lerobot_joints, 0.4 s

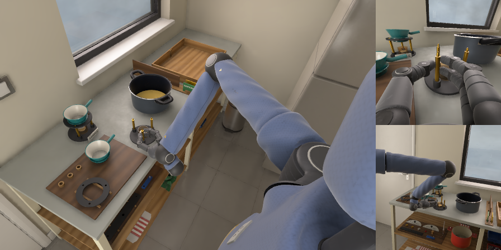R joints 87 39 -138 117 -65 -110 -69, 758 -351 937, 97 -24 -8, -24 -97 -4, 8, tips 0 -18 177, 15 13 178, -15 13 177. Torso joints 787. Base. Camera 178 181 1825, 36 -59 -72, -80 -59 8
{"j1.pos": 86.9, "j2.pos": 39.2, "j3.pos": -138.5, "j4.pos": 117.2, "j5.pos": -64.5, "j6.pos": -110.0, "j7.pos": -68.9, "grip.pos": 6, "thumb_x.pos": 0.0, "thumb_y.pos": -17.8, "thumb_z.pos": 176.9, "index_x.pos": 15.2, "index_y.pos": 13.1, "index_z.pos": 177.9, "middle_x.pos": -15.2, "middle_y.pos": 13.2, "middle_z.pos": 177.5, "t1.pos": 786.6, "forward.pos": 0.0, "left.pos": 0.0, "turn_left.pos": 0.0}

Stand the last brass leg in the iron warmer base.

{"j1.pos": 86.9, "j2.pos": 39.1, "j3.pos": -138.6, "j4.pos": 117.0, "j5.pos": -64.4, "j6.pos": -110.1, "j7.pos": -68.3, "grip.pos": 16, "thumb_x.pos": 0.0, "thumb_y.pos": -24.3, "thumb_z.pos": 175.6, "index_x.pos": 15.2, "index_y.pos": 22.1, "index_z.pos": 177.8, "middle_x.pos": -15.2, "middle_y.pos": 22.5, "middle_z.pos": 177.4, "t1.pos": 786.6, "forward.pos": 0.0, "left.pos": 0.0, "turn_left.pos": 0.0}
